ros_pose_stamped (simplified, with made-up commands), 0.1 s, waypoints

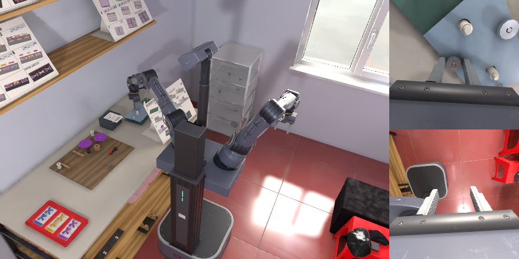R 296 -365 306, 0 0 -100, -1 -100 0, 62. L 336 715 51, 0 0 -100, -60 -80 0, 35. Base. Camera -1191 -511 1441, 69 33 -64, 46 -89 4
right_pose: {position: {x: 0.2964, y: -0.3647, z: 0.3061}, orientation: {x: 1.000, y: -0.003, z: 0.001, w: 0.000}}
right_gripper: {position: 0.0621}
left_pose: {position: {x: 0.3355, y: 0.7146, z: 0.0507}, orientation: {x: -0.949, y: 0.314, z: 0.002, w: 0.000}}
left_gripper: {position: 0.0354}
base: {forward: 0.0000, left: 0.0000, turn_left: 0.000}

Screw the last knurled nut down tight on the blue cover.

right_pose: {position: {x: 0.2958, y: -0.3650, z: 0.3062}, orientation: {x: 1.000, y: 0.001, z: -0.001, w: 0.000}}
left_pose: {position: {x: 0.3355, y: 0.7146, z: 0.0907}, orientation: {x: -0.950, y: 0.312, z: 0.002, w: 0.000}}
base: {forward: -0.0002, left: 0.0001, turn_left: -0.001}
